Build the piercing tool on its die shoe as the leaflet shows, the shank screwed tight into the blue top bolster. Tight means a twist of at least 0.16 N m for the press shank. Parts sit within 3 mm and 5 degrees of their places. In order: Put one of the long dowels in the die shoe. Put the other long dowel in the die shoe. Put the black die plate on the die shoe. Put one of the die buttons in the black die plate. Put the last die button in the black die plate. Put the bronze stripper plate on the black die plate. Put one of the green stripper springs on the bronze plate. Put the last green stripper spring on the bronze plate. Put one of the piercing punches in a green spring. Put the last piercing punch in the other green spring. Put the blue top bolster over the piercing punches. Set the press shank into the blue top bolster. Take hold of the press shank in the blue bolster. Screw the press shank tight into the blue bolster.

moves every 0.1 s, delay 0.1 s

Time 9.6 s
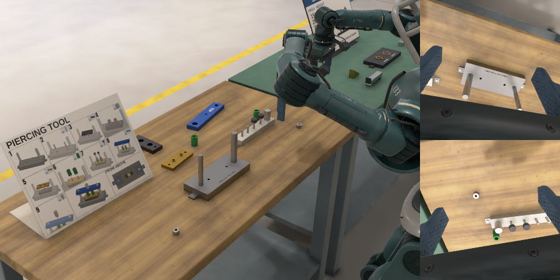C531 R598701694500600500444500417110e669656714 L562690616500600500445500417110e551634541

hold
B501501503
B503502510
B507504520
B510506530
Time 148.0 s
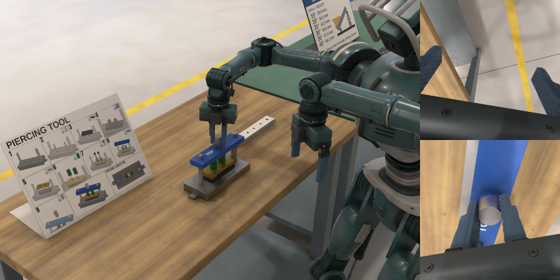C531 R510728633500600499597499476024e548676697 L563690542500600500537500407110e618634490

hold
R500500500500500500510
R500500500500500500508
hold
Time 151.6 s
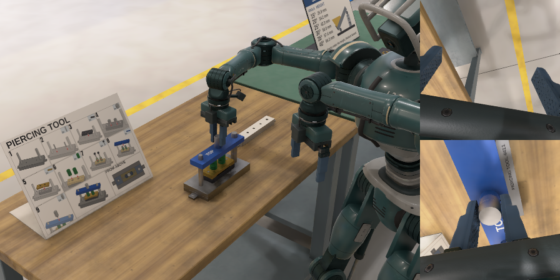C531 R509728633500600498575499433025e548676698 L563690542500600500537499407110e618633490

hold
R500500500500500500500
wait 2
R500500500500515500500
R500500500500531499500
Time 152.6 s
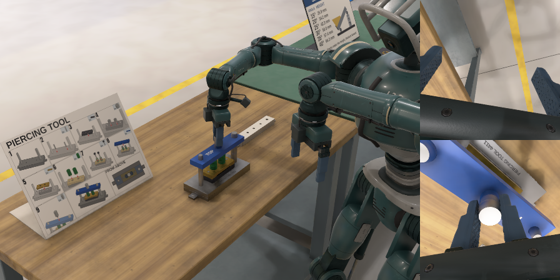C531 R509728633500600499514499401024e548675697 L563690542500600500537499407110e618634490

R500500500500560499500
R501500500500561499500
R501500500500561499500
R501500500500560499500
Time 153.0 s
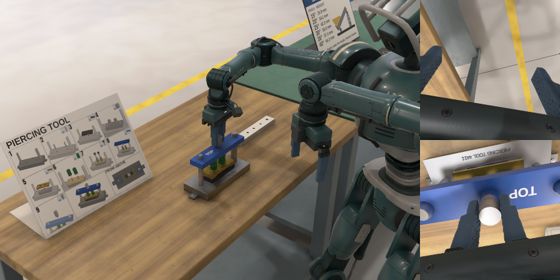C531 R509728633500600500432500426024e548676697 L563690542500600500537500407110e618634490

R500500500499560499500e500499500
R500500500499560499500
R500500500499560499500
R500500499500561500500
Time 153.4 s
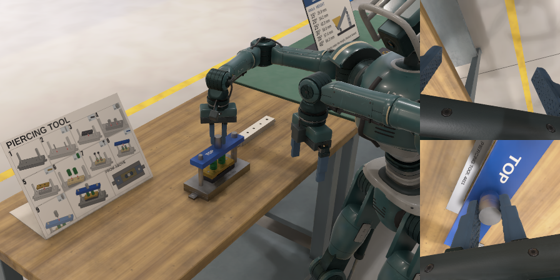C531 R509728633501600501400501504024e548676697 L563690542500600500537500407110e618633490

R500500499500561500500
R500500500499560500500e501497502
R500500500499560500500
R500500500499560500500
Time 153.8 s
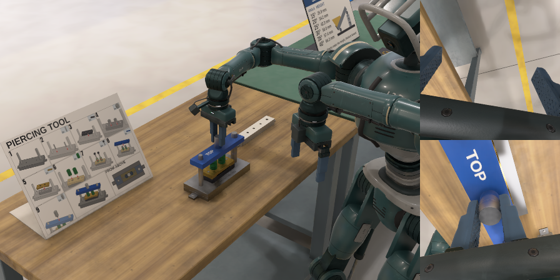C531 R510728633501600500440501580024e548676697 L563690542500600500537499407110e618634490

R500500500500561500500
R500500500500561500500
R500500500500560500500
R500500500500560500500
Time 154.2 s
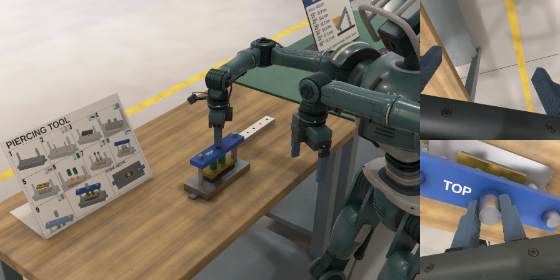C531 R510728633501600500523500597024e548676697 L563690542500600500537500407110e618634490

R500500500500561500500e501497502
R500500500500561500500
R500500500500560499500
R500500500500558499500
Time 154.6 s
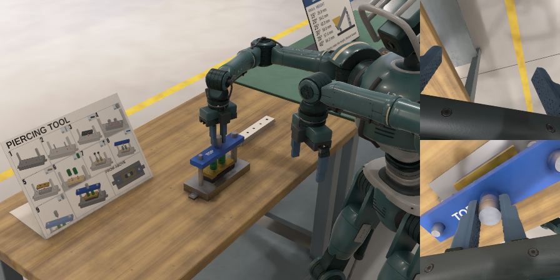C531 R510728633501600499590500544024e548676697 L563690542500600500537500407110e618634490

R500500500500551500500
R500500500500540500500
R500500500500522499500
R500500500500508500500
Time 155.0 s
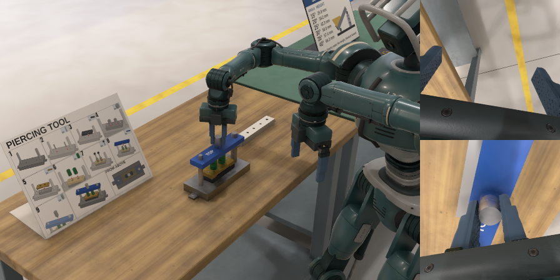C531 R510728633500600499598499479024e548677697 L563690542500600500537500407110e618634490

hold
hold
R500500500499500499510
R500500500499500500508
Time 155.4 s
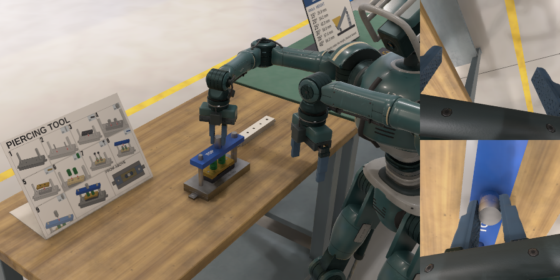C531 R510728633500600499597499476024e548677697 L563690542500600500537500407110e618634490

hold
hold
R500500500500497500500
R500500500500486500500
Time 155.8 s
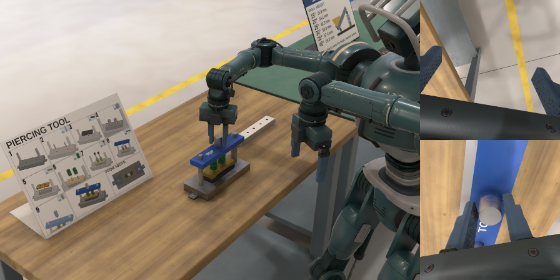C531 R510728633500600498597499476032e548677697 L563690542500600500537500407110e618634490

R500500500500473500500
R500500500500460500500
R500500500500451500500
R500500500500447501500e500498500
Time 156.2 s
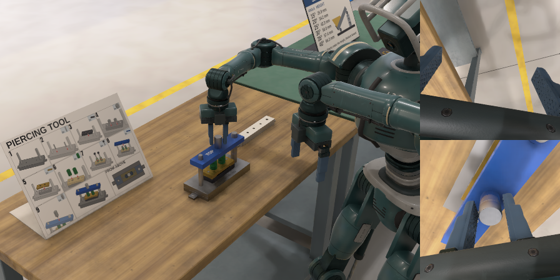C531 R509728633501600498598499521032e548677697 L563690542500600500537500407110e618634490

R500500500500446501500
R500500500500446501500
R500500500500446500500
R500500500500446500500
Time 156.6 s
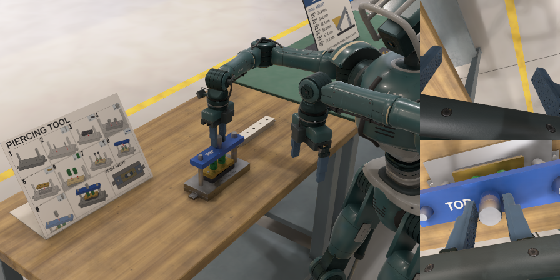C531 R510728633501600499554500584032e548677697 L563690542500600500537499407110e618633490

R500500500500445501500e499497499
R500500500499445501500
R500499501499446501500
R500500501500446501500
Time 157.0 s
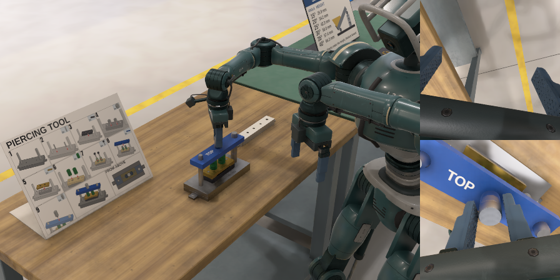C531 R510728633501600499478501597032e548676697 L563690542500600500537500407110e618634490

R500500500500446501500
R500500499500445500500
R500500500500447500500
R500500500500455500500e501496502
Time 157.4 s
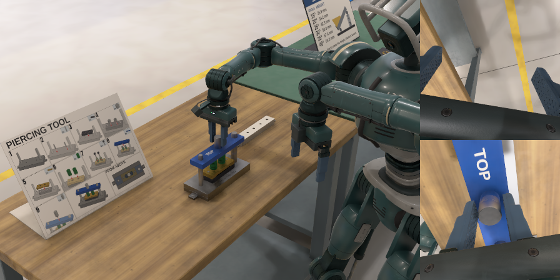C531 R510728633501600500415501553032e548676697 L563690542500600500537500407110e618634490

R500500500500465501468
R500500500500480501500
R500501500500492500500
hold
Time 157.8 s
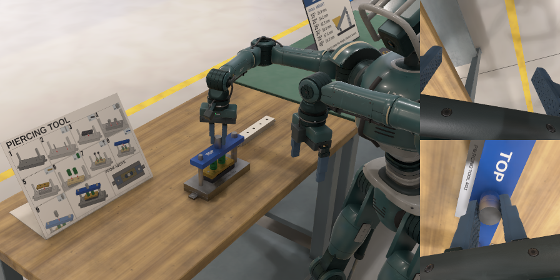C531 R510728633500600500401500513024e548675697 L563690542500600500537500407110e618633490

hold
hold
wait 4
R500501500500513500500
R500501500500528499500
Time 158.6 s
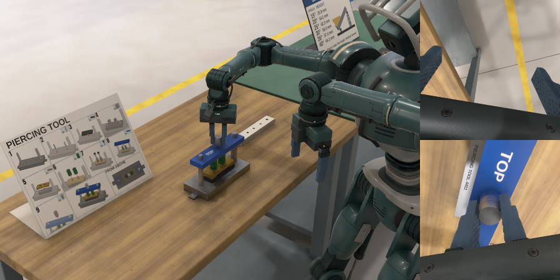C531 R510728633500600500401500514024e548676697 L563690542500600500537500407110e618633490

R500501500500541499500
R500501500500549499500
R500501500500553499500
R500501500500554499500
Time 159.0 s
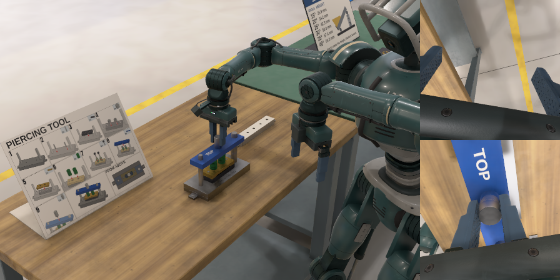C531 R509728633501600500428501569024e548676697 L563690542500600500537500407110e618633490

R500501500500554499500
R500501500500554499500e500499500
R500501500500554499500
R500501500500554499500
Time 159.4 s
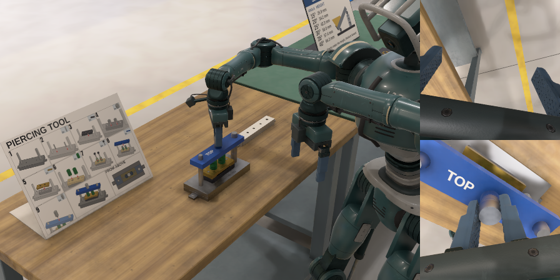C531 R509728633501600499498501600024e548676697 L563690542500600500537500407110e618633490

R500501500500554499500
R500501500500554499500
R500501499500554499500e501498502
R500501499500554499500
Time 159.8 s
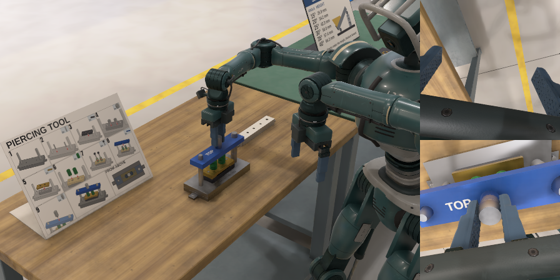C531 R509728633501600499569500572024e548677697 L563690542500600500537500407110e618633490

R500501500499554500500
R500501500499553500500
R500501500500546499500
R500501500500537499500
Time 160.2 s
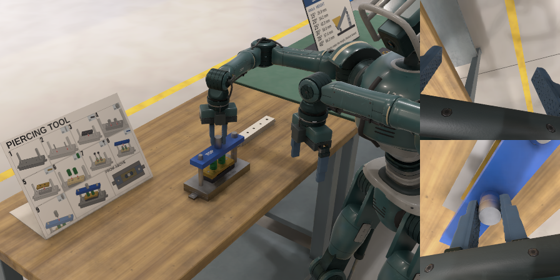C531 R510728633501600498600500505025e548677697 L563690542500600500537500407110e618633490

R500501500500522500500
hold
hold
hold
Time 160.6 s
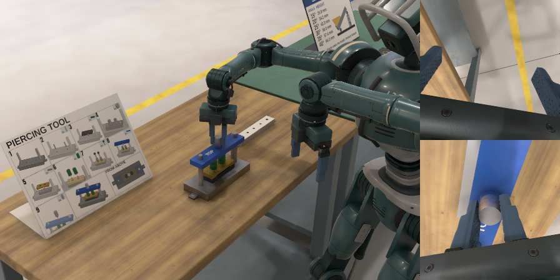C531 R509728633500600498598500480024e548677697 L563690542500600500537500407110e618633490

R500501500500501499516
hold
hold
R499499500500501500500
R500496500500501500520
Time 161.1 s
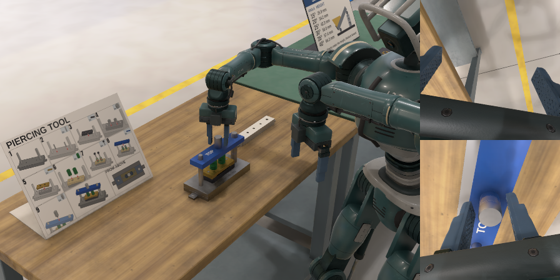C531 R510729633501600498598499479040e548677697 L563690542500600500537499407110e618633490

R500491500
R500482500
R501470499500499500500
R506464496500495500500
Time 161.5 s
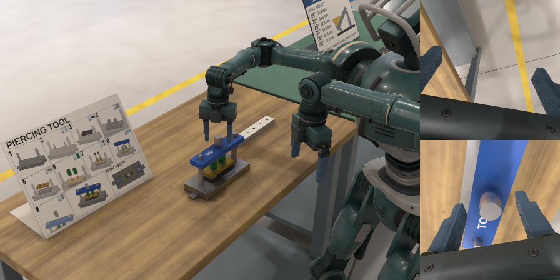C531 R509725633501600498598499479060e548676697 L563690542500600500537499407110e618633490

R512464491500490500500
R516469487500487500500e497486494
R517476486500486500500
R515483489501488500500
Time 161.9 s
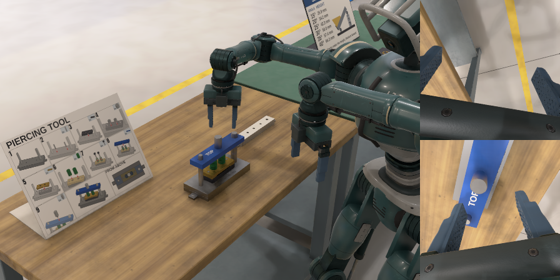C531 R514710629501600498600499491060e547671695 L563690542500600500537499407110e618634490

R510489492500492500500
R505494496500496500500
hold
R501500500
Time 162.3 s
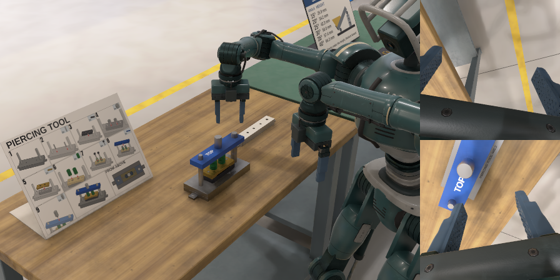C531 R518705626501600499600499503060e546668693 L563690542500600500537500407110e618634490

hold
hold
hold
hold
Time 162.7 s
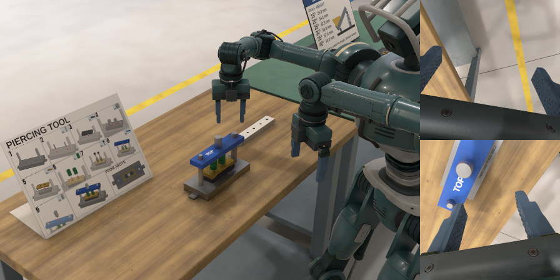C531 R518705626501600499600499504060e546668693 L563690542500600500537499407110e618634490

hold
hold
hold
hold
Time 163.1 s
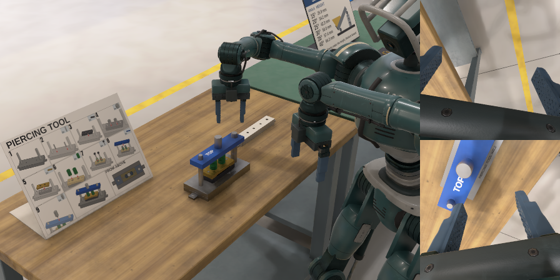C531 R518705626501600499600499503060e546668693 L563690542500600500537499407110e618634490

done
